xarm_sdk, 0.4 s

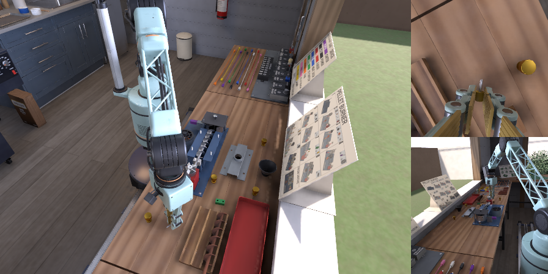R -761 -479 42, -1 1 -100, 58 82 0, 14. Base. Camera -1151 -692 823, 72 21 -66, 30 -95 3
arm.set_servo_cartesian([-761.5, -478.5, 42.2, -180.0, -1.0, 144.6])
arm.set_gripper_position(66)
base.move(0.0, 0.0, 0.0)

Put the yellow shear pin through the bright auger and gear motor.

arm.set_servo_cartesian([-763.4, -480.8, 33.3, -179.7, -1.0, 130.4])
arm.set_gripper_position(0)
